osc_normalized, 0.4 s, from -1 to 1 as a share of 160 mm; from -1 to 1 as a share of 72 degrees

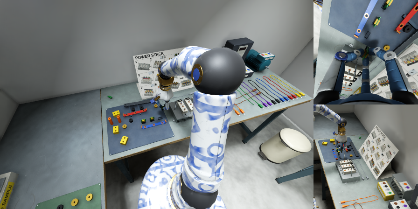R 483 -3 111, 1 0 -100, 99 11 1, 12, tips 0 -12 146, 13 7 146, -13 7 146. Base. Camera 16 135 690, 64 -13 -76, -20 -98 0

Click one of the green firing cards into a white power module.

[0.193, -0.445, 0.295, 0.000, 0.000, 0.000, 1.00, 0.000, 0.008, -0.003, -0.009, -0.003, -0.003, 0.015, -0.009, -0.003, 0.000, 0.000, 0.000]
